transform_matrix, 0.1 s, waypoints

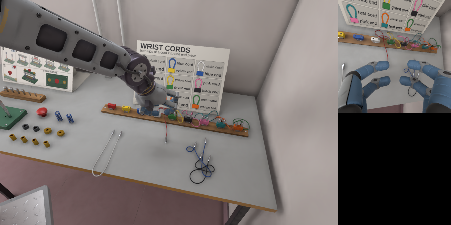R 843 188 175, 46 18 -87, 76 -58 28, 35, tips 18 -18 131, 18 33 132, -18 17 130, -18 -17 131. Camera 601 -259 622, 38 63 -67, 87 -49 3
matrix: 0.452 0.763 0.462 0.843 0.794 -0.580 0.181 0.188 0.406 0.285 -0.868 0.175; gripper: 0.035; thumb: 0.018 -0.018 0.131; index: 0.018 0.033 0.132; middle: -0.018 0.017 0.130; ring: -0.018 -0.017 0.131

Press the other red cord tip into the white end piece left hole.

matrix: 0.409 0.895 0.181 0.832 0.905 -0.422 0.044 0.152 0.116 0.146 -0.983 0.167; gripper: 0.031; index: 0.018 0.029 0.130
